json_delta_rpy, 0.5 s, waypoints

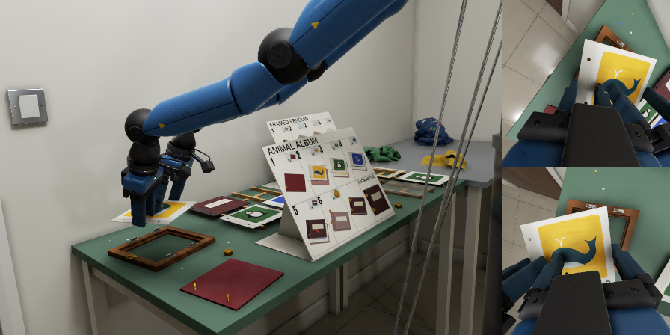R 705 -2 139, 36 5 -93, -7 -99 -8, 94. L 712 107 138, 24 -26 -94, -7 -97 25, 34. Base. Camera 278 936 433, 20 -96 -21, -98 -20 -5

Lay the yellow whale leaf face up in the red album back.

{"right": {"position": {"x": -38.3, "y": 21.2, "z": -16.6}, "rotation": {"roll": 0.5, "pitch": 0.1, "yaw": 0.7}}, "left": {"position": {"x": -33.2, "y": 12.8, "z": -17.8}, "rotation": {"roll": -0.8, "pitch": -0.5, "yaw": 0.4}, "grip": 0.35}, "base": {"forward": 0.0, "left": 0.2, "turn_left": 0.0}}
